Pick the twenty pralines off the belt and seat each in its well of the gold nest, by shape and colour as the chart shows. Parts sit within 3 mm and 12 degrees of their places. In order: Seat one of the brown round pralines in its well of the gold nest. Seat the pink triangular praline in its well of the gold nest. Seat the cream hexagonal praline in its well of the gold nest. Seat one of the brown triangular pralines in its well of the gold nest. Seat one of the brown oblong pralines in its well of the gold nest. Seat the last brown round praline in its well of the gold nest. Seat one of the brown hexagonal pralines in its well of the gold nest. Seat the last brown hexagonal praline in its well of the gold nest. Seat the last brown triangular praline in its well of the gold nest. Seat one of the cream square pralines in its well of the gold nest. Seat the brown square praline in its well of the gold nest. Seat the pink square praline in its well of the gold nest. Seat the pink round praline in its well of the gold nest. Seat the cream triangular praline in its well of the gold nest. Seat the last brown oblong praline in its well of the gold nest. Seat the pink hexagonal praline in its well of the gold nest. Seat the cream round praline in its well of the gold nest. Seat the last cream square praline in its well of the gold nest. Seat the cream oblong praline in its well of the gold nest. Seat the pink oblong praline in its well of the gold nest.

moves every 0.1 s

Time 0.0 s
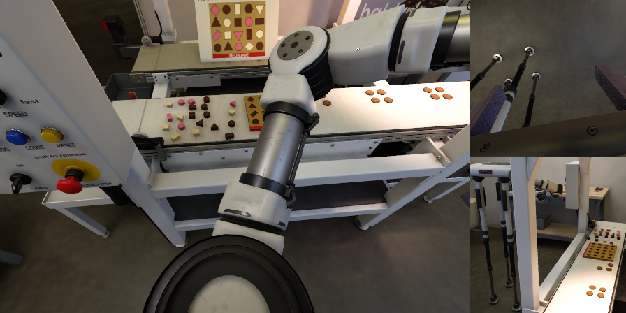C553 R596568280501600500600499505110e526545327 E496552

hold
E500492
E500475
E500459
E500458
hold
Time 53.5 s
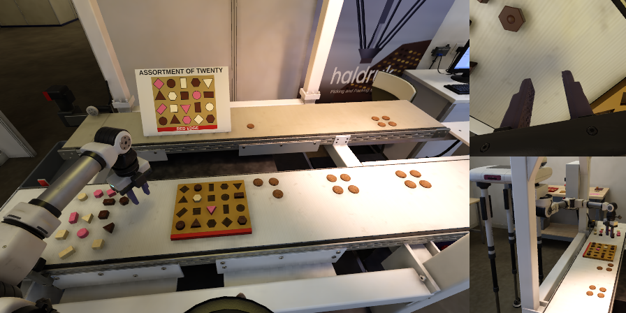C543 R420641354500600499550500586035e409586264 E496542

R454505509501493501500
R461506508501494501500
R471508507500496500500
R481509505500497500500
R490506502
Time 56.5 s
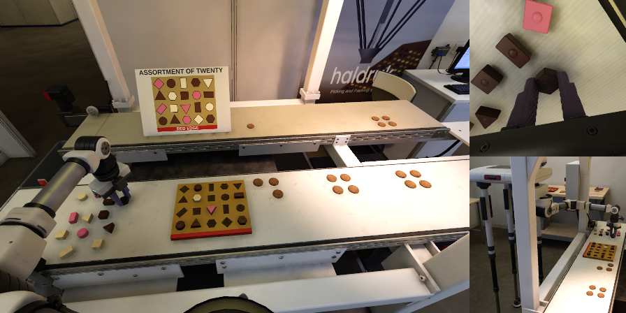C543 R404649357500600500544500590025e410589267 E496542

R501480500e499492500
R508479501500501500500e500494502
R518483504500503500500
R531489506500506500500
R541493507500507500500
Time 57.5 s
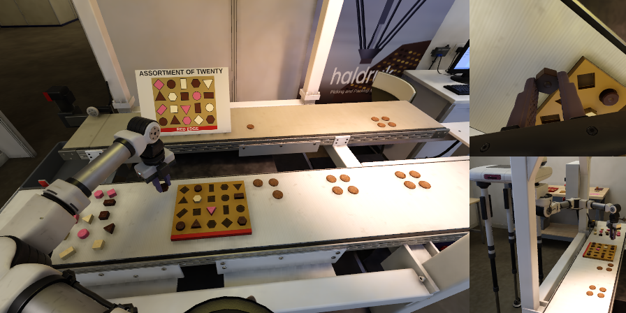C543 R442639364500600500563500578025e413586277 E496542

R557500510500510500500e511503527
R557501510500510500500e514503531
R556502510500510499500e515503530
R556502510500510499500e518502532
R555503509500510500500e520503532
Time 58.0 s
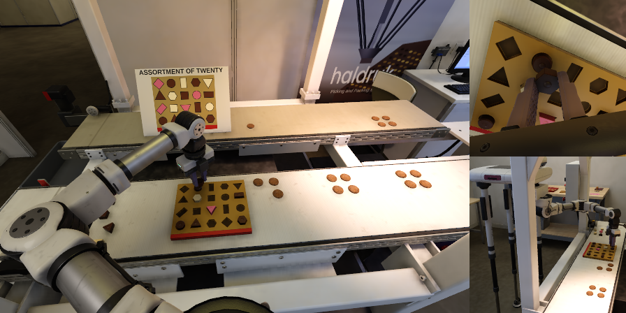C543 R472639369500600500576500565025e420586292 E496542

R551505508500509500500
R543506507500507500500
R532508506500505500500
R521509504500504500500
R511506502
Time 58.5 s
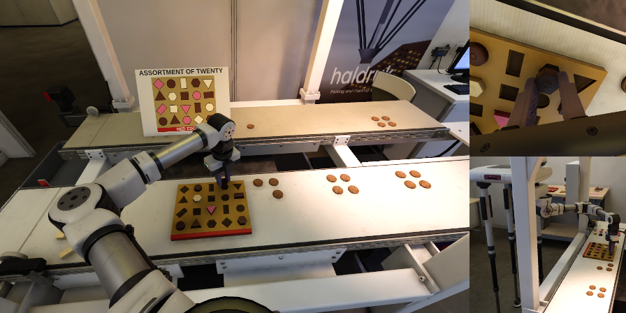C543 R490644371499600500583501556025e429588304 E496542

hold
hold
hold
R500502499
R500504499
R500506499
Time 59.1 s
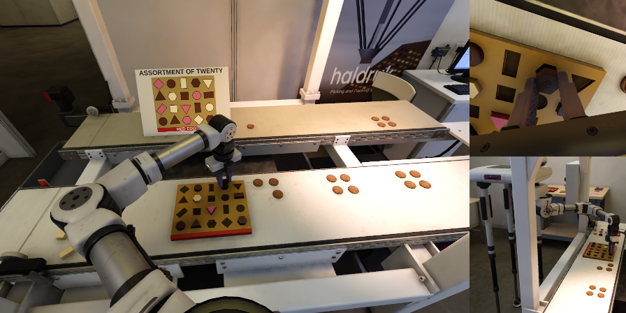C543 R490644371500600500583500556025e429588305 E496542

R500507499
R500509500
R500509500500500500514
R500506500500500500506
hold
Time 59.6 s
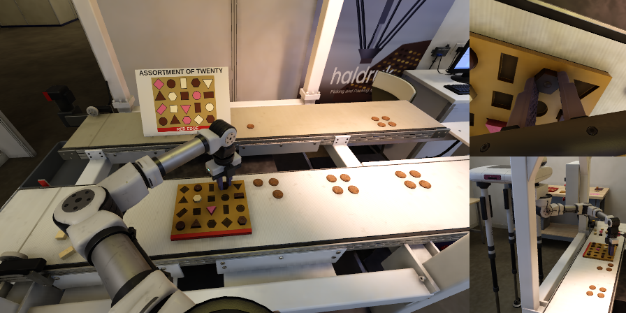C543 R490648371500600500583500556026e430590304 E496542

hold
R500500500
hold
R500499500
R500491500
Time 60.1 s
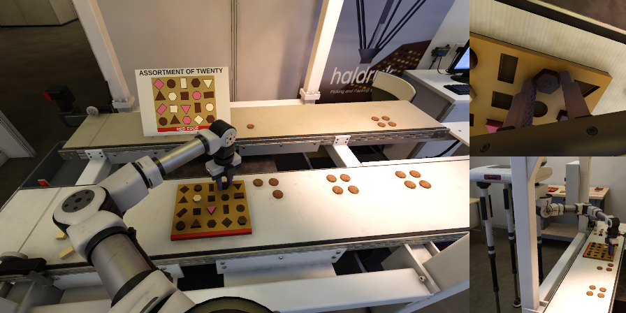C543 R490648371500600500582500557031e429590304 E496542

R499483500500500500505
R492484497500499500500
R484490492500497500500
R473494488500495500500
R463496484500494500500
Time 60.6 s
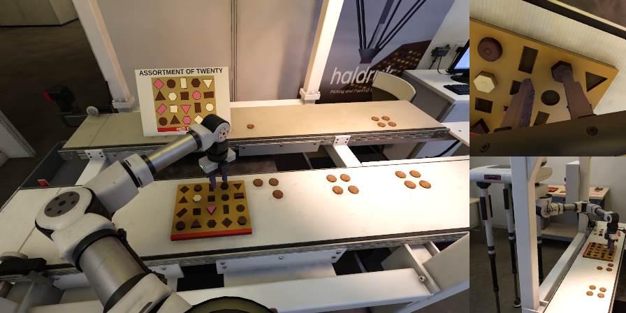C543 R486642369500600500581500559035e425587300 E496542

R455497480500493500500e476503463
R451497478500492500500
R450498478500491500500
R450498478500491500500
R450498478499491500500
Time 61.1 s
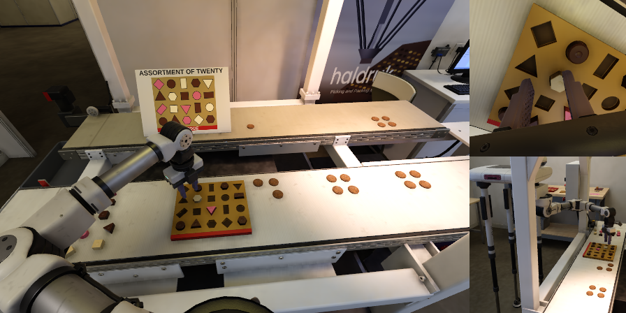C543 R459641357500600501571500571036e413587279 E496542

R450499478499491500500
R450500478500491500500
R449501477500491500500e491502461
R449501477500491500500e494504465
R450502478499491500500
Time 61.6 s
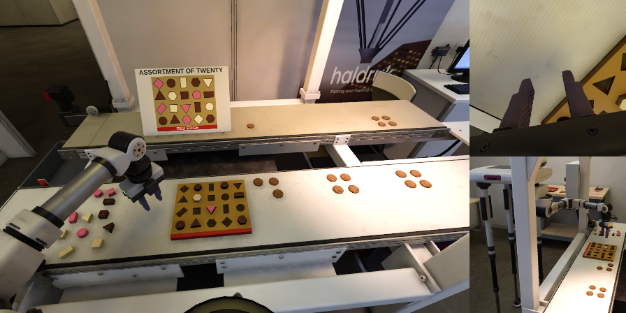C543 R432640346500600500558500582036e408587258 E496542

R450503478500492500500
R451505478500492501500
R455505480500492501500
R462506483500493500500
R471508487500495500500
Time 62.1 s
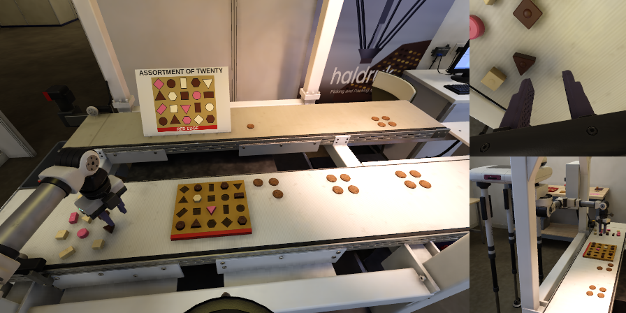C543 R410642336500600500547500588036e407587245 E496542

R481509491500497500500
R491506496
R497502499
hold
hold
R500505500
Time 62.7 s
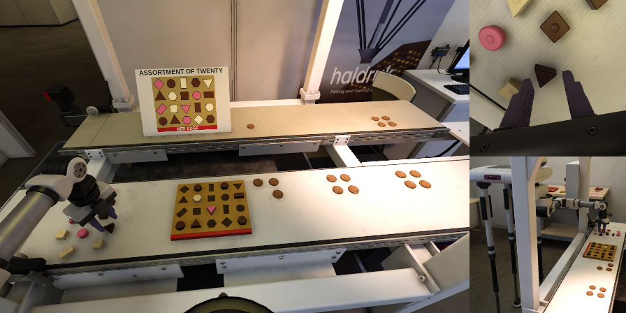C543 R403645333500600500543500590036e407588242 E496542

R500510500
R500512500
R500511500
R500507500
R500503500
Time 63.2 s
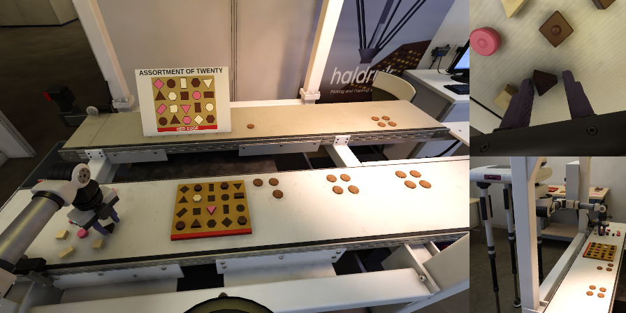C543 R403650333501600500543500590036e407591242 E496542

hold
R500500500500500500488
hold
hold
hold
hold
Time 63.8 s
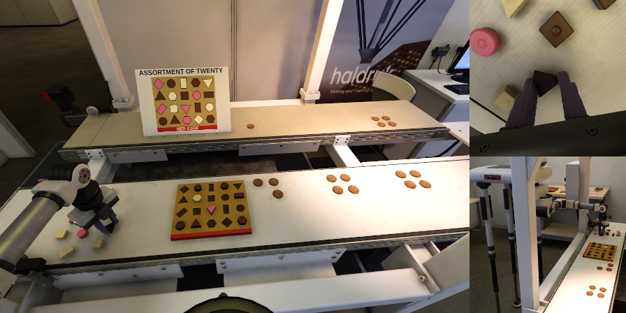C543 R403650333500600500543500590027e407591242 E496542

hold
R500498500
R500489500500500500496e500499500
R501479501500499500500
R507478503500497500500
R514482507499496501500
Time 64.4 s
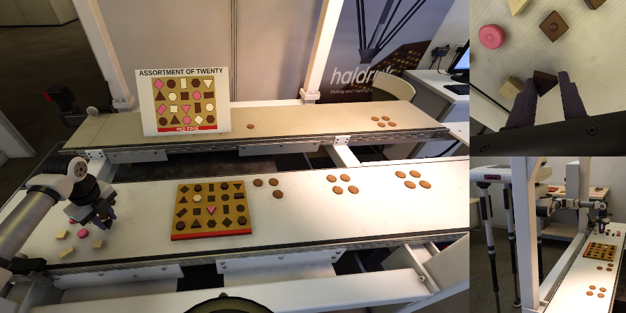C543 R403645333500600500542499591027e407589243 E496542

R525488513499493500500
R535491517500490500500
R542494520500488500500
R546496522500487500500
R548498523500487500500
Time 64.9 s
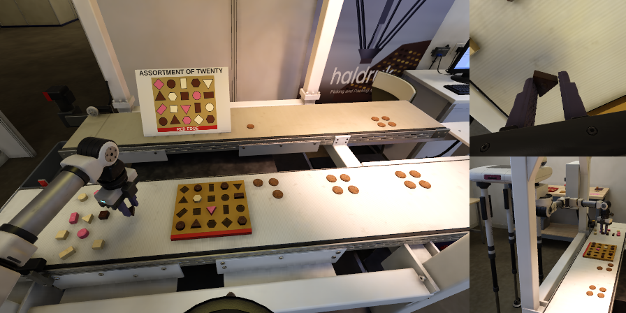C543 R422639342500600500524500597027e407586253 E496542

R548499523500487500500
R548501523500487499500
R547503522500486499500e508507535
R543505520500488500500
R536506517501490500500
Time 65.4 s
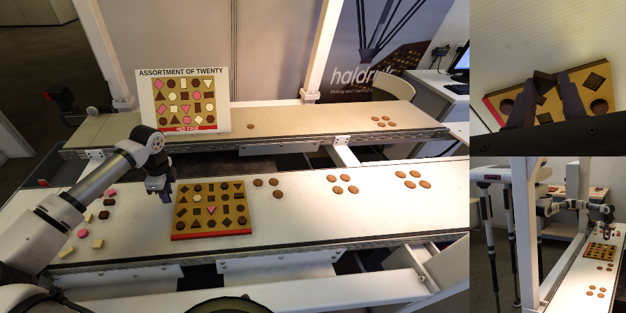C543 R447640354500600499501501600027e411588271 E496542

R527509513501492500500
R518510509500494500500
R509507504
R503503501
hold
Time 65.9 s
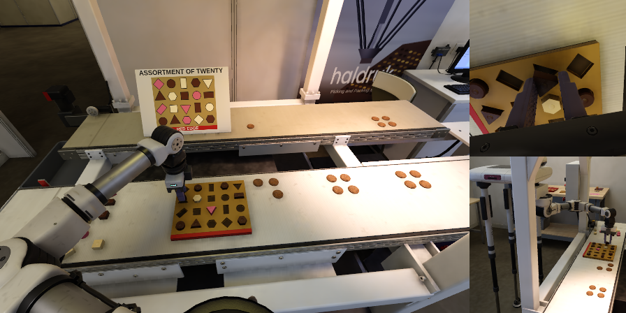C543 R455644358500600500492500600027e413589278 E496542

hold
R500504500
R499508499
R499512499
R500512500501500500514
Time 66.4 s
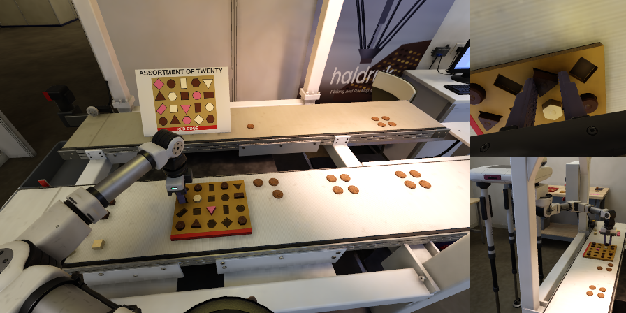C543 R455647357500600500492500600027e413591277 E496542

R500508501501500500505
R500503500
hold
hold
hold
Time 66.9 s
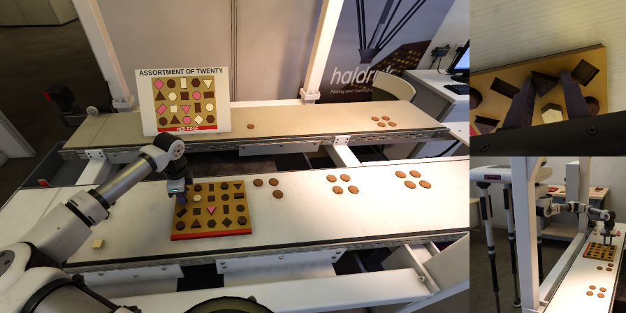C543 R455649358500600500492500600032e413592277 E496542

R500498500
R500490500
R499483499
R494484495
R486489491
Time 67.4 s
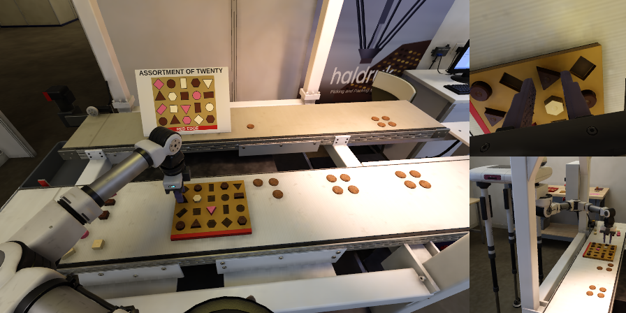C543 R454644357500600500492500600032e413589276 E496542

R477493485
R470495479
R463496474e491502463
R459497471
R458498471
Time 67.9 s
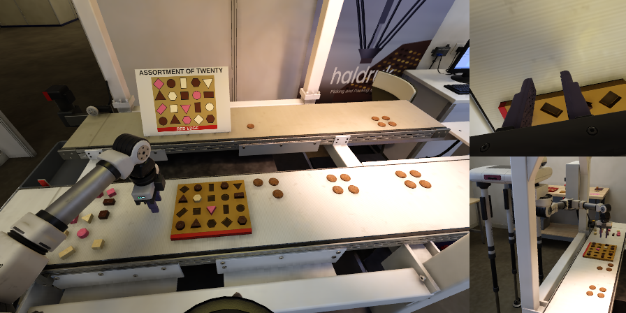C543 R435640344500600500492500600032e408588260 E496542

R458498471
R458500471
R457501471
R457502471
R458503471
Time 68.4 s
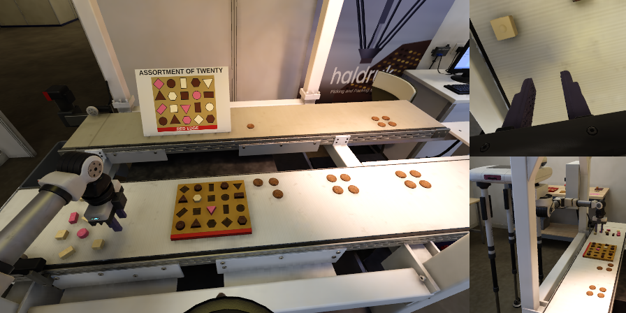C543 R415641330500600500492500600032e407587240 E496542

R463505473e503503474
R468507477e503504480
R476509483500499500500e503506485
R484510489
R493507495
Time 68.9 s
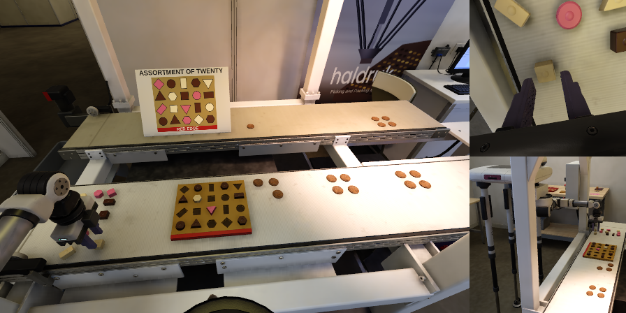C543 R400645320500600500492500600032e409590230 E496542

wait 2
R500500500
R500501500
R499505500500501500500
R499509499
R500512499
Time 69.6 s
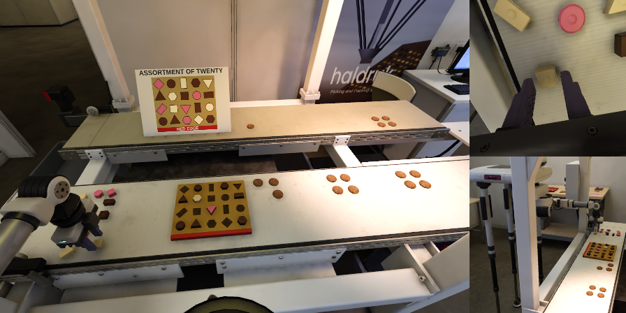C543 R399647319500600500492500600032e409591229 E496542

R500512500
hold
R500502500
hold
R500500500500500500489
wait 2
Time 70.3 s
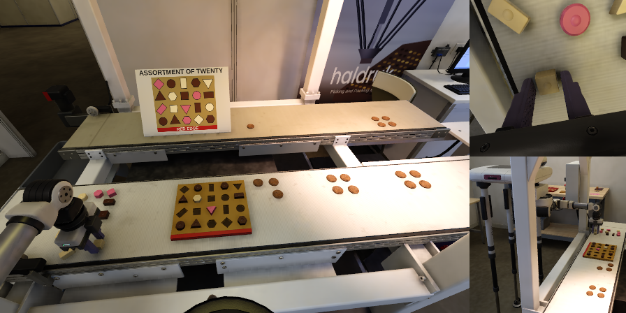C543 R399650319500600500492500600032e409592229 E496542

hold
hold
hold
R500494500
R500483500500500500496
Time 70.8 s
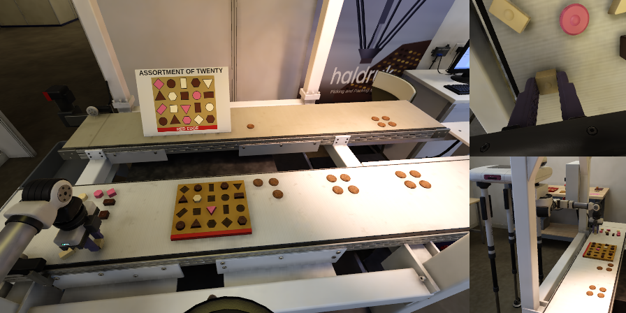C543 R399649319500600500492500600024e409592229 E496542

R504478502
R512481504
R523486509
R534490513
R542493517
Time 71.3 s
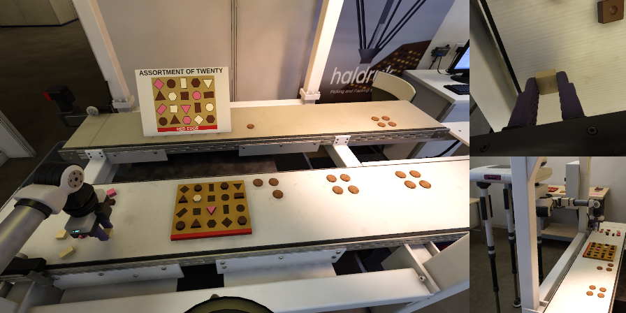C543 R410641324500600500492500600024e408587232 E496542

R548495519e497500522
R551496520e498504529
R553497521
R553499521
R553501520
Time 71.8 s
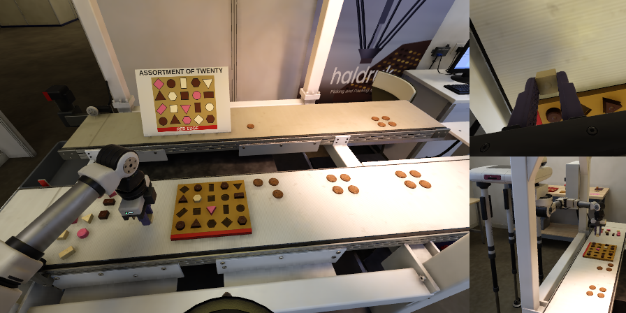C543 R438639334500600500492500600024e407588247 E496542

R552502520
R552503520500500500500
R549504520
R544505518
R535507513e509507531
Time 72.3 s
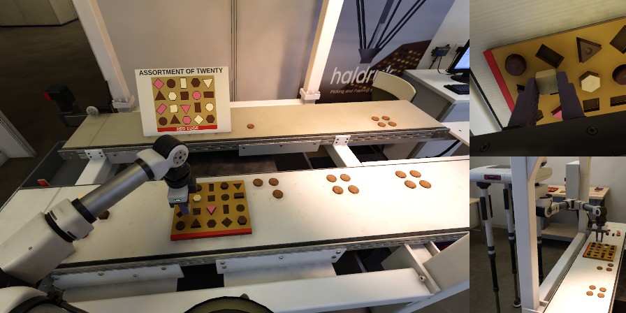C543 R463641344500600500492500600024e410588268 E496542

R525509509
R515508506
hold
hold
hold
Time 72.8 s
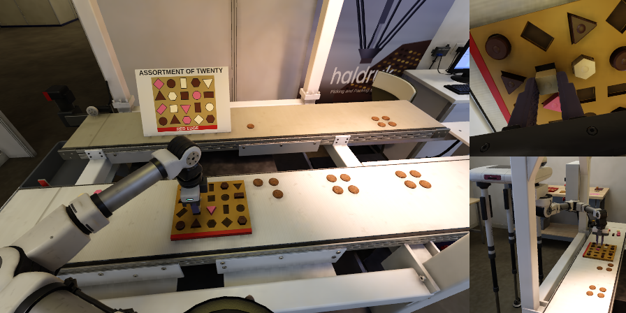C543 R468644346500600500492500600024e412590275 E496542

hold
R499502500
R499504499
R499506499
R500507500
R500509500
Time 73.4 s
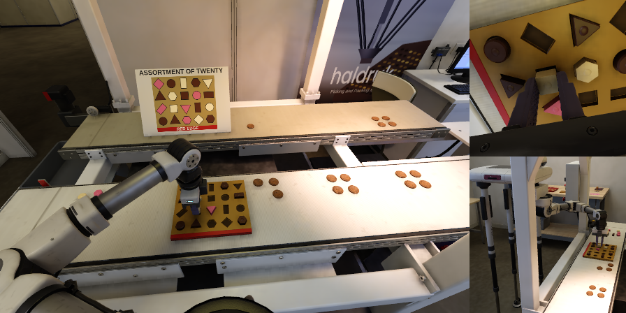C543 R468646345500600500492500600024e412591274 E496542

R500510500500500500515
R500506500500500500505
R500502500
hold
hold
